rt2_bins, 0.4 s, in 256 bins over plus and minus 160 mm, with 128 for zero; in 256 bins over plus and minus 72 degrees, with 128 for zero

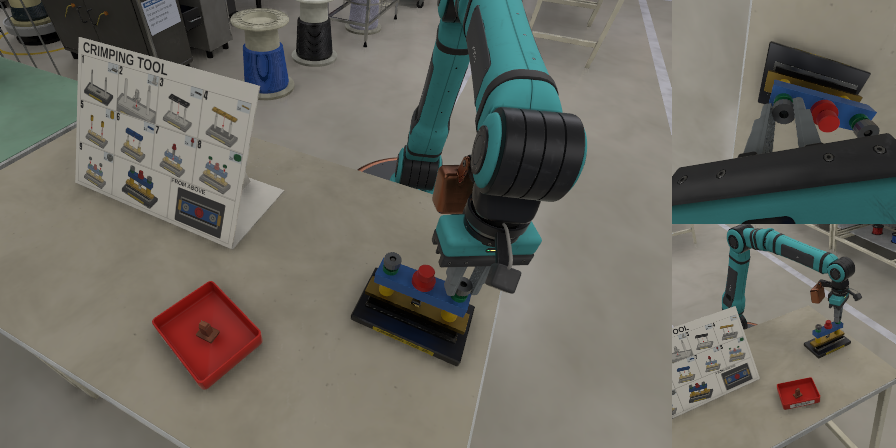R 735 242 125, 0 0 -100, 52 -85 0, 23. Base. Camera 1091 219 564, -61 -31 -73, -48 88 3

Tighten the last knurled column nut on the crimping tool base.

0 128 128 128 128 128 149 172 128 128 128
